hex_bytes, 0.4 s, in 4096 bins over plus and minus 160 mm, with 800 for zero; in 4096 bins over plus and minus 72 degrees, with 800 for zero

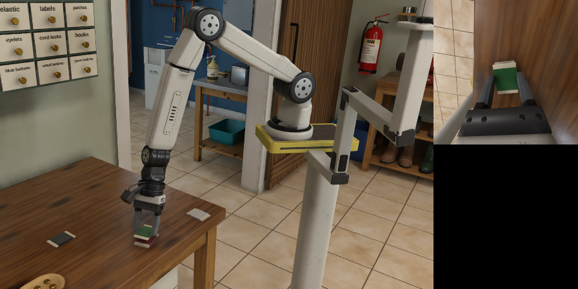R -156 584 874, -10 95 -30, -95 -1 31, 39. Camera 1401, 2 37 93, 100 -5 0

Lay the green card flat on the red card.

7CE8048A28177EE7E58EF
